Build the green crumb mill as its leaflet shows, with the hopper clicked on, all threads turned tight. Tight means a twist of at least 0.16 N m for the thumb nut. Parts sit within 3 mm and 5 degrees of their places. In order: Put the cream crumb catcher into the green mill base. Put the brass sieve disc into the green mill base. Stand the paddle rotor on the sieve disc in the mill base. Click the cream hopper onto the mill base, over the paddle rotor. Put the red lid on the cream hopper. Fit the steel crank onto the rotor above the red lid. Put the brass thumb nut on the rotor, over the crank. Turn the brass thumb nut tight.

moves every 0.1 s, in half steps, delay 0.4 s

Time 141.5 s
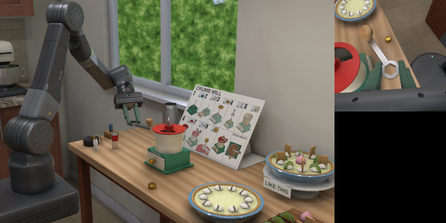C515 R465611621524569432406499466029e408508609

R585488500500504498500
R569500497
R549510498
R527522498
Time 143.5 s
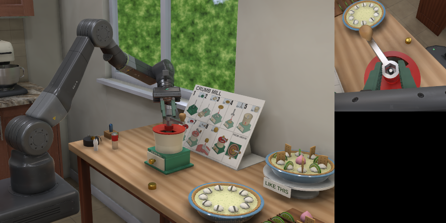C515 R500606626508569428401500488029e432523617

R498504498500500500500
R498506498
R498506498
hold
R498500498
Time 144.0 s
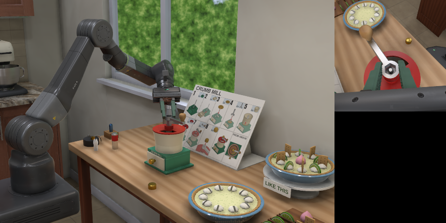C515 R500606626509568427401500488029e432523617

hold
hold
R500502498
R500508498
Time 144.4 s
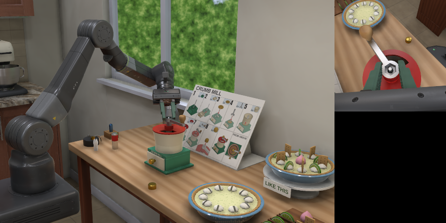C515 R500608626509568427401500488029e432524618

R498512498
R498514498
R498512498
R498510498
R498508498502500500500
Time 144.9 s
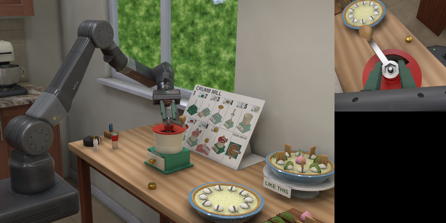C515 R500609626509568428401500488029e432524618

R500508498504500503500
R500508498505500505500
R498508498507500505500
hold
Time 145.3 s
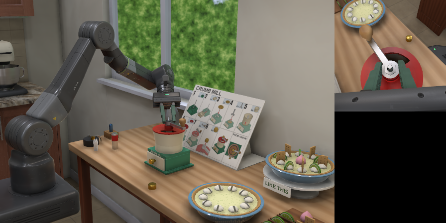C515 R500611626509568427401500488029e433525619

R498508498504500503500
hold
hold
R498504498
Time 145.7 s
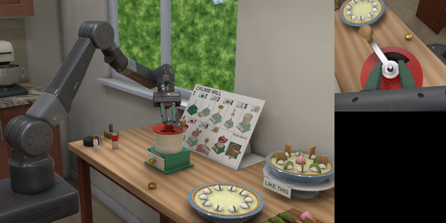C515 R500611626507570429401498488029e433525618

R498500498504498503517
hold
R498500498502500502500
hold
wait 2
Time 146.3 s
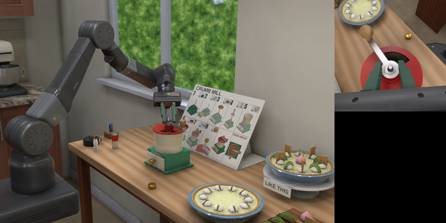C515 R500611626507571430401498488029e433524618

R498496498
R498490502
R497480506
R496464512
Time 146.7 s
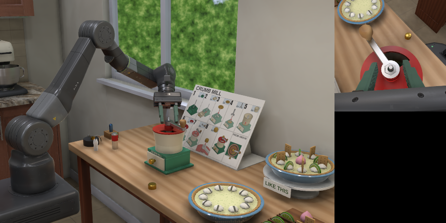C515 R500611626506571430401497488046e433524617

R497452516
R495458507504502499500
R491472494508504499500
R486494475514506498500
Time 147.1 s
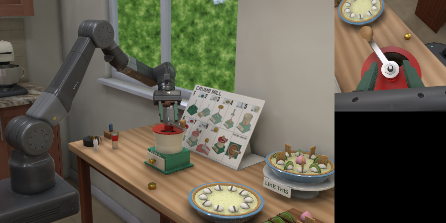C515 R500609626506572430401497488046e433524617

R483514459519508497500
R479526444525512498500
R474530437531514499500
R473532433533514497500
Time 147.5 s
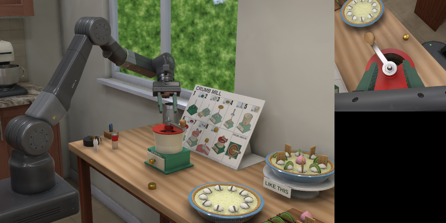C515 R499601628506574433401498489046e430521615

R473534433531514497500
R475534433531514497500
R477536433533514497500
R477544429531514497500
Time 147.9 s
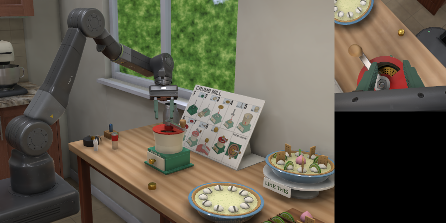C515 R494606617502585447400501497046e426512604

R478552425529512499500
R482560426529512499500
R486566429525512498510
R489572433521510497500
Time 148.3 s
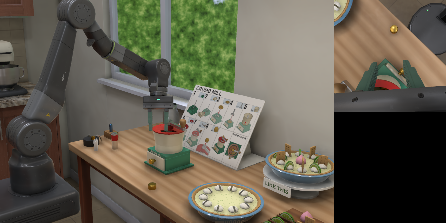C515 R489614602500595469400502508046e421505590

R493576442516506499500
R494572461511504498500
R496562477506504499500
R497544491
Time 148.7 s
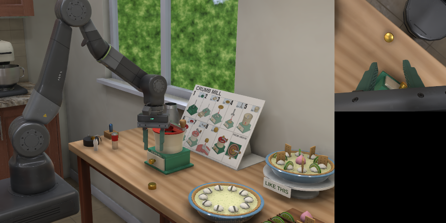C515 R485628586499600490402501519046e422503580

R498528498
hold
R496502499
hold
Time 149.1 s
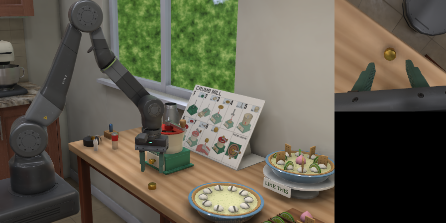C515 R484642577500600499403500522056e433508578

R498498500
hold
hold
R498504500
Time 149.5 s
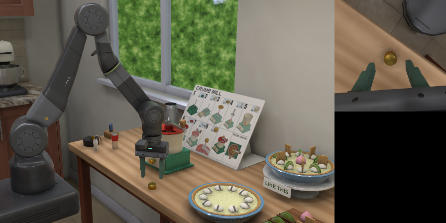C515 R484647577500600500403500523056e436509579

R498510500500500500495
R498520500
R498528500500500500491
R498532500
R500530500
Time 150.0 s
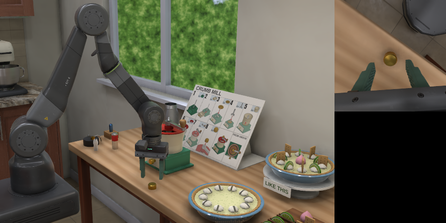C515 R484648577500600500403500523056e436510579

R498522500
R498514500
hold
hold
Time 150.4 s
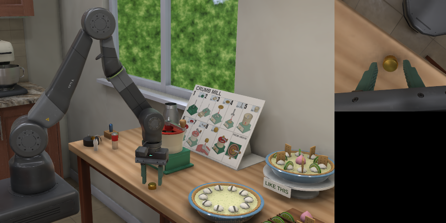C515 R484654576499600500403500523047e441513580

R498498500500500498460
R498498500500500498460
R498498502500500500460
R498498502500500500460
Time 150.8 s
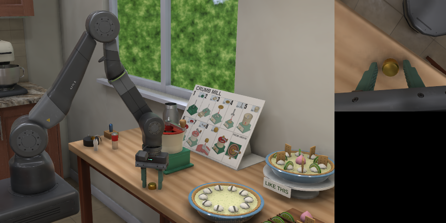C515 R484657576499600500403500523047e444515581

R500500500500500500471
hold
hold
hold
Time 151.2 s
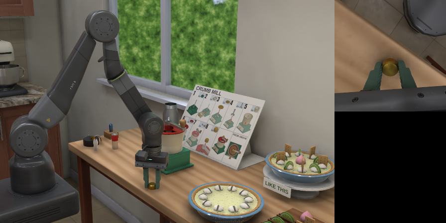C515 R484657577500600500403500523029e444515581

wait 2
R498488500
R498476500500498500500
R498454502500496500500
R499434506500490500500
R501418516500474500500
R506414527500458500500
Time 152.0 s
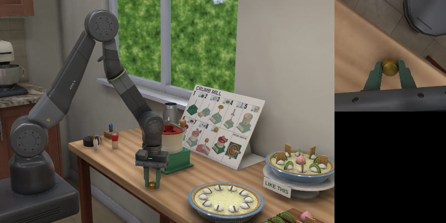C515 R484656577500600500403500523029e443515581

R508418536500444500500
R511426542500434500500
R513434547500430500500
R513440547500430500500
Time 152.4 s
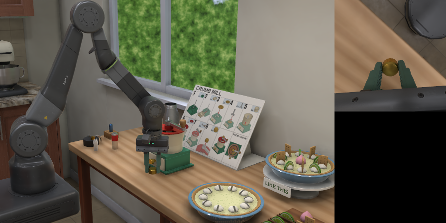C515 R485641579500600500400500508029e433508578

R511444546502430500500
R511444544502430500500
R511444544500428500500
R511444546500428500500
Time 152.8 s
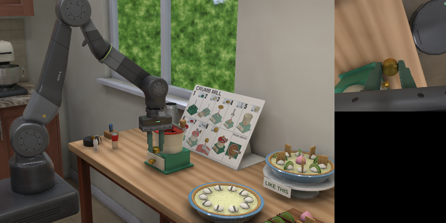C515 R487625589500600499409500459029e422503578

R513444547500430500500
R513444547500430500500
R514452551500432500500
R515462557502438500500
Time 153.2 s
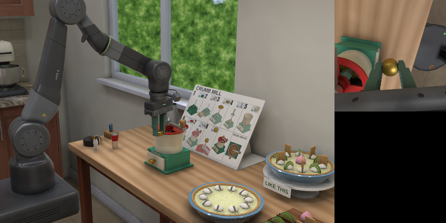C515 R490613599500600500444500417029e417501579

R516482560502454500500
R515500557500472500500
R509510542500486500500
R504510525
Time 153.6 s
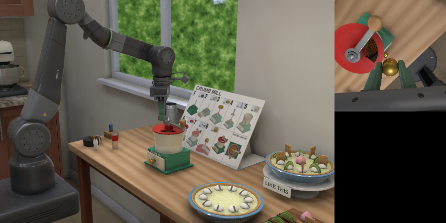C515 R494601610500600499493499400029e416501581

R502504511
hold
hold
hold
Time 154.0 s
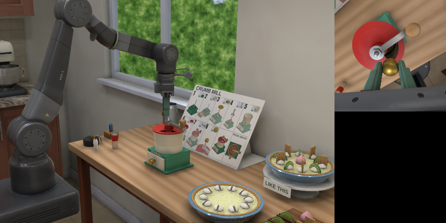C515 R497602621500600499512500401029e420504587

R501498508
R505498517
R508502524
R510504526
R505510517
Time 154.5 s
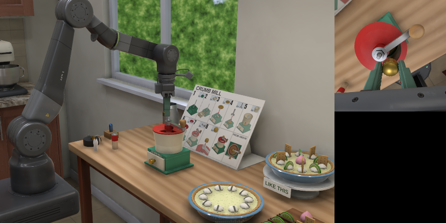C515 R497602622500600500512500401029e420504588

R501514506
R498512500
R498508500
hold
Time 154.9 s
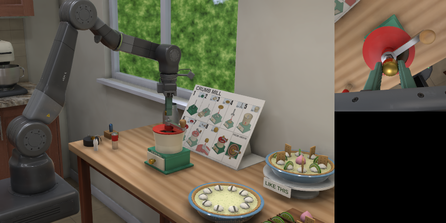C515 R499603628500600500512500401029e423506591

hold
hold
R498502498
R498506498
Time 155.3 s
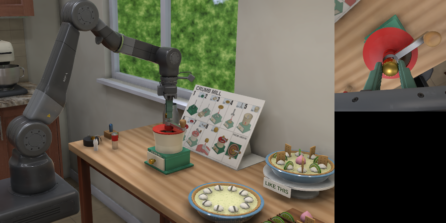C515 R500606628500600500512500401029e424507592

R498506498
R498506500
hold
hold
hold
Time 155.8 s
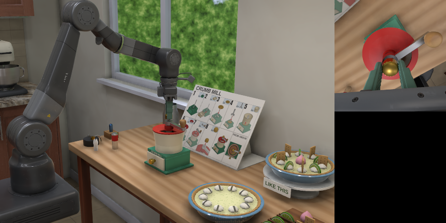C515 R500607628500600500512500401029e424507592

hold
R500500498500524498500
R500500498500552498500
R500500498500582500500
R498500498500602500500
R500500500500612498500
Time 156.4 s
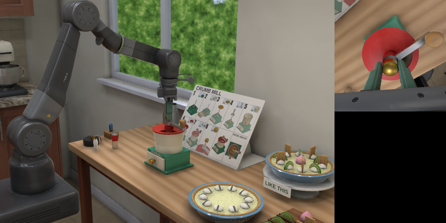C515 R500607628500600500512500401029e425507593

R500500500500614500500
R500500500500612500500
R500500500500612498500
R500500500500614498500
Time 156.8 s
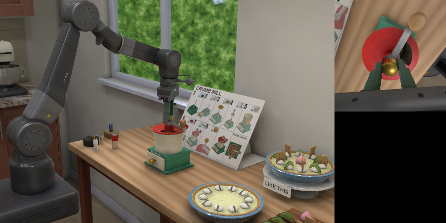C515 R500608628500600500466500406029e425507593

R500500500500614500500
R500500500500614500500
R500500500500614498500
R500500500500612500500
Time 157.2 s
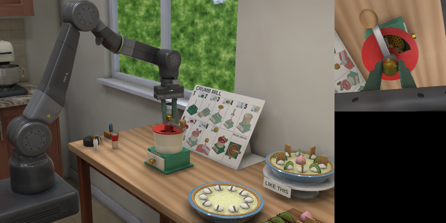C515 R499608628500600500403500475029e425507593

R502500500500612500500
R502500500500614498500
R502500500500614498500
R502500498500612500500
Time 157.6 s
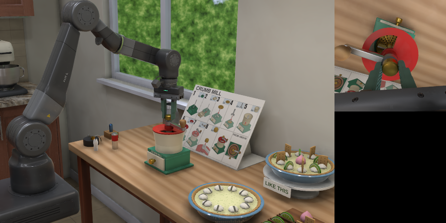C515 R499608628500600500419500558029e424507593

R502498498500612500500
R502498498500614498500
R502498498500614498500
R502498498500614500500
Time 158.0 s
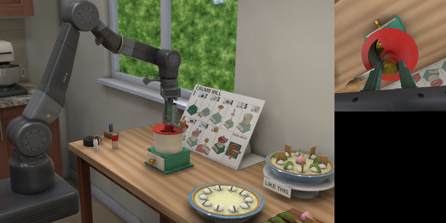C515 R499608628500600500491500600029e425507593

R500498498498614500500
R500498498498612500500
R500498498500608500500
R500498498500588500500
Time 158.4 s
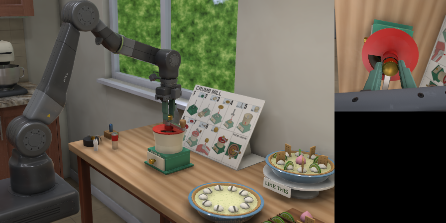C515 R499608628500600500562500579029e425507593

R500498498500562500500
R500498498500532500500
hold
hold
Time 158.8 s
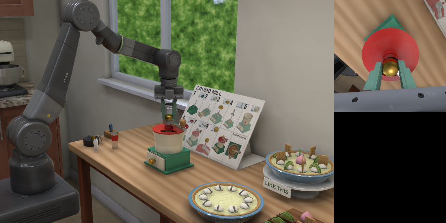C515 R499608628500600500600500505029e425507593

R500498498500500500511
hold
hold
hold
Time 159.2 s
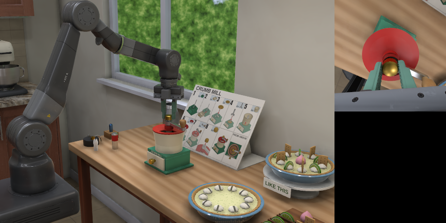C515 R499608628500600500594500466029e425507593

hold
hold
R496498497500494500500
R498498498500474500500
R498498500500450500500
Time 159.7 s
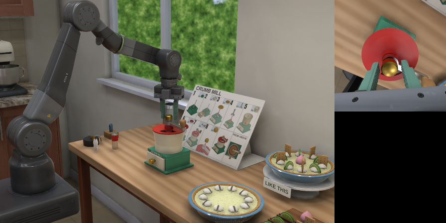C515 R500608628500600500594500466040e425507593

R498500500500422500500
R498500500500400500500
R498498498500392500500
R498498498500390500500
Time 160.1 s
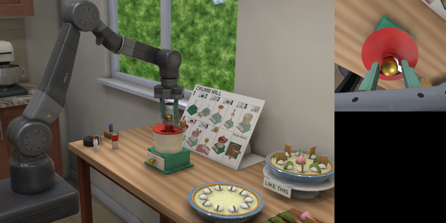C515 R500608628500600500598500479040e425507593

R498498500500390500500
R498498500500390500500
R498500500500390500500
R498500498500390500500
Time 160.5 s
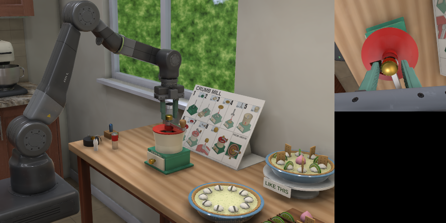C515 R500608628500600500586500552040e425507593

R498498498500390500500
R498498500500390500500
R498498500500390500500
R498498500500390500500
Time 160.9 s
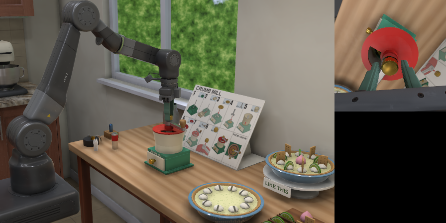C515 R500608628500600500519500598040e425507593

R498498498500390500500
R498500498500390500500
R498500500500390500500
R498498500500390500500
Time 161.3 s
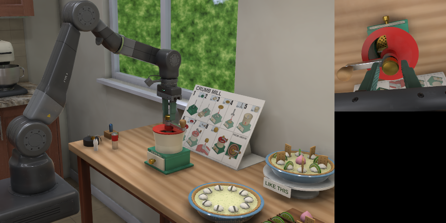C515 R500608628500600500439500579040e425507593

R498498500500390500500
R498498498500390500500
R498498498500390500500
R498498500500394498500
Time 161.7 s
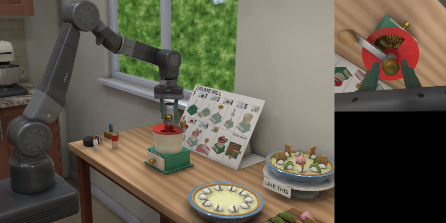C515 R500608628500600500402500518040e425507593

R498500500500416498500
R498500498500440500460
R498498498500468500500
R498498500
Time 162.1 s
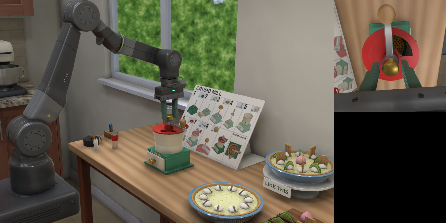C515 R500608628500600500428500431040e425507593

hold
R498500500500500500500
hold
R498500500500504500500
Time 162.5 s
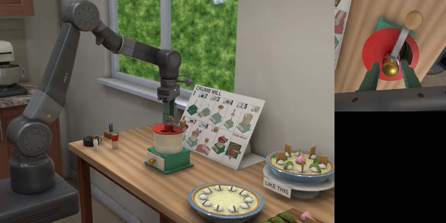C515 R500608628500600500459500409034e425507593

R498500500500526500500
R498500500500550500500
R498500500500578500500
R498500500500600500500
R498500500500608500500
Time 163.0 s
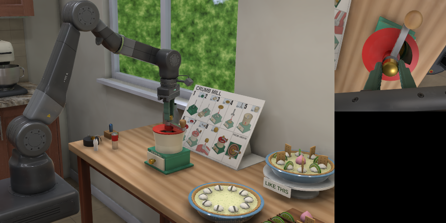C515 R500608628500600500455500411029e425507593

R500500502500610500500
R500500502500610500500
R500500502500610500500
R500500502500612500500
